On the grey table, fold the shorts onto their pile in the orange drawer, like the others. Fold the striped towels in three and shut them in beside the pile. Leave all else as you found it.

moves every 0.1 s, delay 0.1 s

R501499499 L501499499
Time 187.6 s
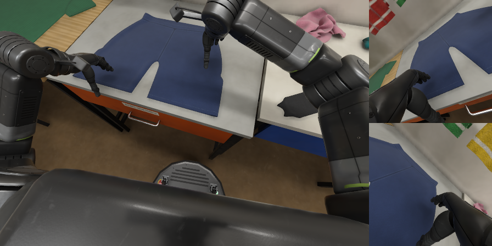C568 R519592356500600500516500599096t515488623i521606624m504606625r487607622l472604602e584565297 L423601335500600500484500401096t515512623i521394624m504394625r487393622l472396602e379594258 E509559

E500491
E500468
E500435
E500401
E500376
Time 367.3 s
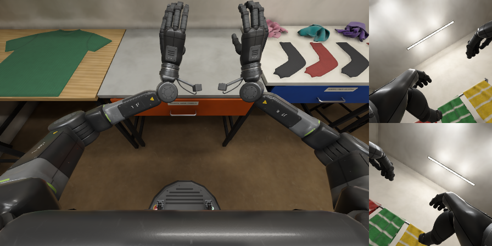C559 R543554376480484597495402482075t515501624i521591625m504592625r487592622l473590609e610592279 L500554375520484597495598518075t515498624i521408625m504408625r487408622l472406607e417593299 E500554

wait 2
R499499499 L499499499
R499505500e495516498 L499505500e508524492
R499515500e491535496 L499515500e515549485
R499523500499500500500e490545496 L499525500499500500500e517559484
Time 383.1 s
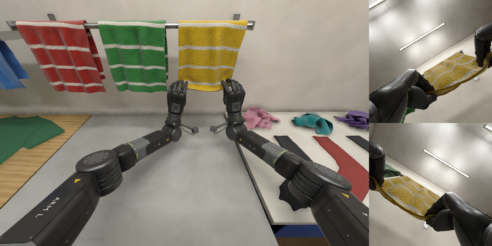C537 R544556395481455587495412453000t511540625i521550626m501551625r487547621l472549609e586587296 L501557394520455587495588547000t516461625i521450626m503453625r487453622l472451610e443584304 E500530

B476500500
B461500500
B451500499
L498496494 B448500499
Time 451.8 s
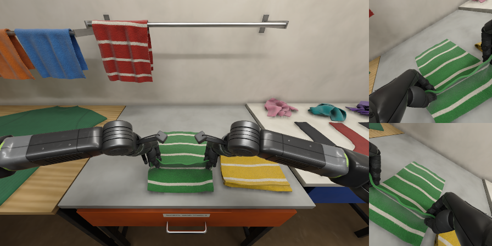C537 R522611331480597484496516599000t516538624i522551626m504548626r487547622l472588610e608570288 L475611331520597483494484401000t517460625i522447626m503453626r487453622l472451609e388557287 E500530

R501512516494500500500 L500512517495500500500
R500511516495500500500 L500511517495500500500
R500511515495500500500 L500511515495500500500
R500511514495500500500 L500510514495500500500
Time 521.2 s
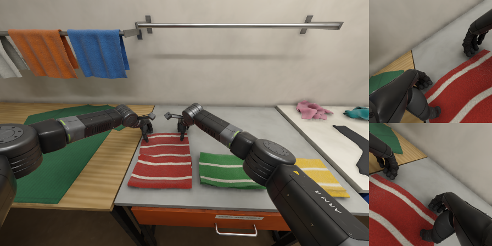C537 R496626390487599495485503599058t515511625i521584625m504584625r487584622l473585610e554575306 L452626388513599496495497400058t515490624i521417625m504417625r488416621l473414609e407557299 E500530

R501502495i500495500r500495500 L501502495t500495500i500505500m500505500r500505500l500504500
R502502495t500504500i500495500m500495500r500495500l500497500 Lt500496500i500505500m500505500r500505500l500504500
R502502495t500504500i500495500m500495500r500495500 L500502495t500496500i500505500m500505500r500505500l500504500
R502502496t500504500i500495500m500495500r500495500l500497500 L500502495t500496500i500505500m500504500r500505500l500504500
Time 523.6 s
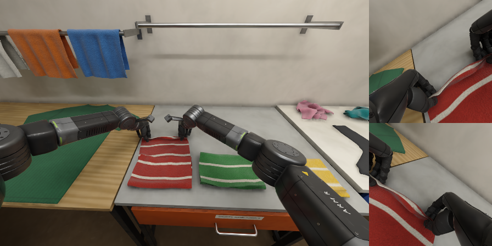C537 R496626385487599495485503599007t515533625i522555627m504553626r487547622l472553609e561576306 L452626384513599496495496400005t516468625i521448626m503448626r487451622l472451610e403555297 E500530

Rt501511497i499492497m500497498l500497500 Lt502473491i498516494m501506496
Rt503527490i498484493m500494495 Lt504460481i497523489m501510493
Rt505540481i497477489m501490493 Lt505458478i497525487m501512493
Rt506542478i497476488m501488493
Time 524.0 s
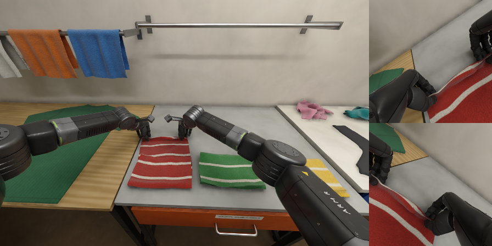C537 R496626385487599495485504599003t515534624i521553626m504553626r487547622l472549609e561576306 L452626384513599496495496400001t516464625i521448626m503449625r487453622l472451609e403555297 E500530

hold
Li496526487
Rm501486493
R501501499 L501502498
R501499499 L501501498
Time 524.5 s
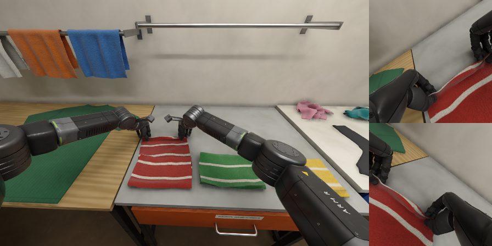C537 R496626385487599494485504599003t515536624i522553626m505554626r487548622l472549609e561576306 L452626384513599496495497400000t516463624i522447626m505449625r487453622l472451609e403555297 E500530

R501497499 L501499498
R501495499 L500496498
R501493499501500500500 L500494497501500500500
R501490498503500500500 L500491496503500500500m500512494e497493498
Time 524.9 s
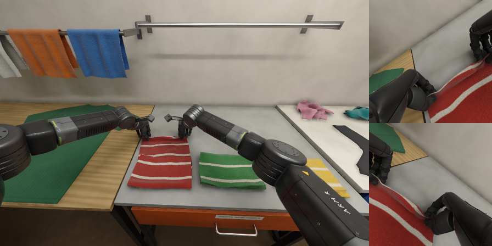C537 R496625385487599494485504599003t516536624i522553626m508554626r487547622l472549609e561575305 L452625383513599495495496400000t516463624i522447626m505449625r487453622l472451609e402555297 E500530

R501488496504500500500 L501488495504500500500
R501486494504500500500 L501485495504500500500t504461479
R502484492505500500500 L501484493504500500500t504460478i496527486
R501482489505500500500 L501481491505500500500
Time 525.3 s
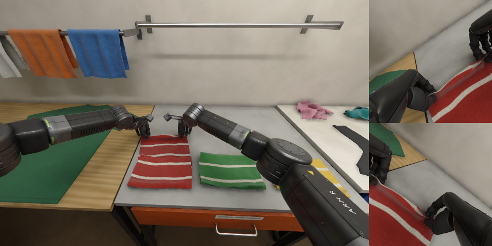C537 R496621384488599499485499599003t516536624i522553626m508554626r487547622l472549609e564574305 L452621382513599500495501400000t516463624i522447626m502451625r487453622l472451609e400552295 E500530

R502479485505500500500 L501479489505501500500m503511494
R502476482505500500500 L502477487505501500500i496528486
R503475480505501500500 L503476485505501500500
R503477478505501500500 L503476483505502500500e488488488
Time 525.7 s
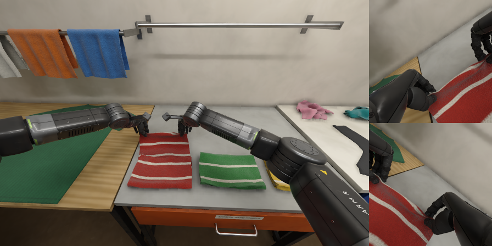C537 R497613379488599507486491599003t516536624i522553626m508554627r487547622l472549609e571572305 L452613378513599508494508401000t516462624i522447627m502451625r487453622l472451609e395548291 E500530

R503478476506500500500e517492498 L503478480506502500500
R503481476506500500500i496475488e516493497 L502480479506501500500
R502483476507501500500e513495497 L502484478507501500500
R502487476507501500500 L502487477507502500500
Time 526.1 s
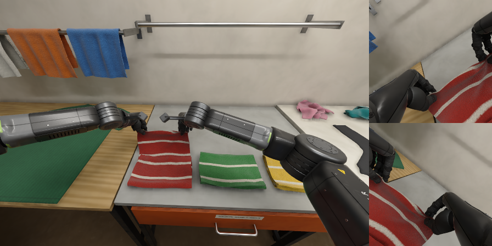C537 R497603370488598516487483598003t516536624i522553626m508555627r487547622l472549609e578569303 L453604371514598516492517402000t516462624i522447627m502451625r487453622l472451609e388544285 E500530

R502491476507501500500 L501491475507502500500
R502495476507501499500 L501493475508501500500
R501498475508500499500 L502498475508501500500
R502500474508500500500 L502501474508501500500
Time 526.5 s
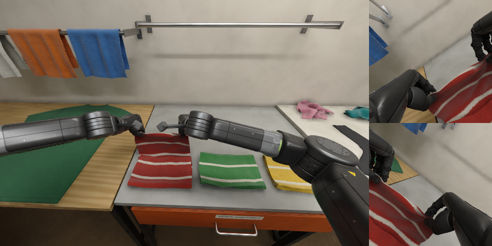C537 R498600361488596526488472595003t516537624i522553626m508555627r487547622l472549609e583570302 L453599362514595526490528404000t516462624i522447627m502451625r487453622l472451609e382546278 E500530

R503503474508501500500m497484492 L502503474508501500500
R502506473508501500500e504507497 L502505474508502500500
R502508473508501500500 L502508475508502500500
R503509473508501500500i497474487 L502510475508501500500e491511488
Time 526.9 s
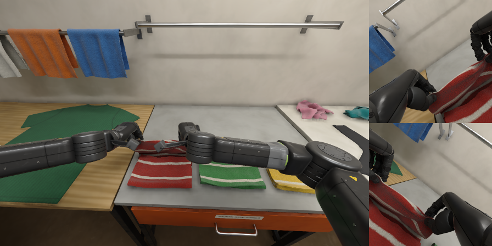C537 R498601350489592538489461591003t515537624i522554627m505555627r487547622l472549609e585573301 L453601352515591538489539409000t516462624i522446627m502450625r487453622l472451609e376551272 E500530

R503513473507501500500t505540478 L502512476507501501500e493512490
R503514474507501500500 L502514477507501501500e493515490
R502515475507501500500 L502515479507501500500e495517491
R502517476507501500500t506539479m501483491 L502516480507501500500e496517492
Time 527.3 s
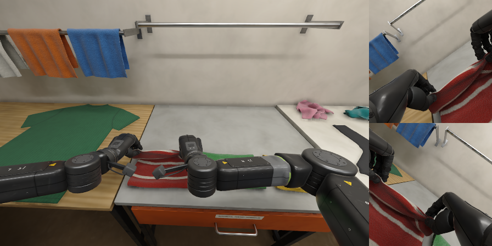C537 R499606340489587548490451587002t515537624i521554627m504555628r487547622l472549609e586578299 L454606342515587547487549414000t516462624i522446627m502450625r487453622l472451609e373557267 E500530

R502518478507501500500 L502518482507501501500e498517495
R502518481507500500500i498473487 L502518484507501501500e498515496
R502517484506500500500t506539479 L502517487506502500500
R502516485505501500500 L501515489505501500500
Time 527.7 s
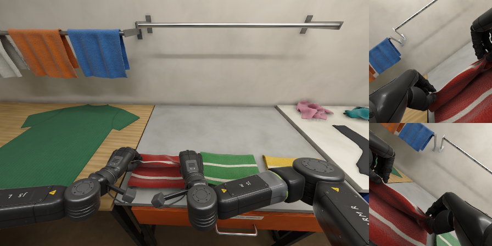C537 R499613332490582557491442581002t515538624i521555627m501554627r487547622l472549609e585585298 L455613336515582556486558419000t516461624i522446627m502450626r487453622l472451609e372564265 E500530

R502514487504501500500 L501514490505501501500
R502511490504500500500t506539479 L501512492504501501500
R502508494 L501508495503500500500
R501505496501500500500i497471486 L501504497
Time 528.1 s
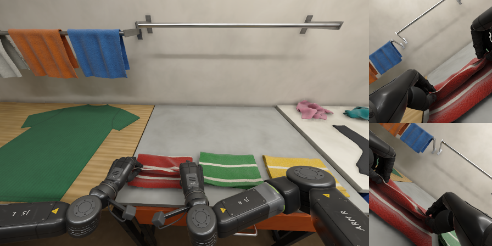C537 R500619327490578562492437577001t515539624i521555627m501554627r487547622l472549609e584591296 L455619332516578561484563424000t517461624i522446627m502450626r487453622l472451609e372569264 E500530

L501501498
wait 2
L501499499
hold
R502499500
hold
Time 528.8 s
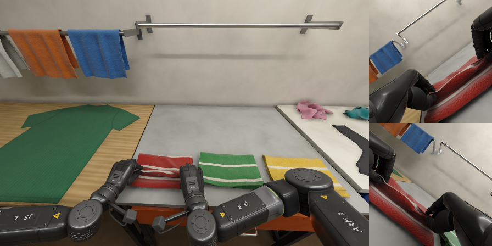C537 R499621326490577563492436577000t516539624i522556627m500554627r487547622l472549609e583592295 L455621331516577562485564425000t517461624i522446627m502450626r487453622l472451609e372570264 E500530

hold
Lt504462479
R501499499501501500500t503529485i497478491m504490494r499505501l498505501 L501498499t503470486i497521491m503506496r500495501l499495501
R501498499t500503497i499504500m502507499r499521502l497519503e498497502 L501497499501500501500t500496497i499498499m501489500r498479502l497482503
R501497498501500500500t499477501i499520500m502524499r498531502l499532501 Lt498523501i499476500m500473501r500471501l499469501
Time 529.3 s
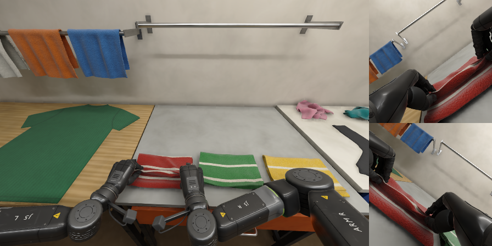C537 R500620326490577563492436576001t516539624i522556627m501554627r487548622l472550610e583592295 L455621331516577562485564425000t517461624i522446627m502450626r487452622l472450610e372570264 E500530

Rt499469501i499526499m501525500r500526499l502529499 L501497498502500500500t498531501i499472498m501471500r500473500l502470498
R501497498502500500500t499469501i499523498m502518499r502513498 L501497497t499531500i499474497m502480499r502486499l503481497
R501496498t499486500m501511499r502509498l502509498 L501496497502500500500t500514499i500488498m502489498r501490498l502491498
R501496497502500500500t499494499i500504499l501504499 L501496498502500500500t500506500i500497500m500495500
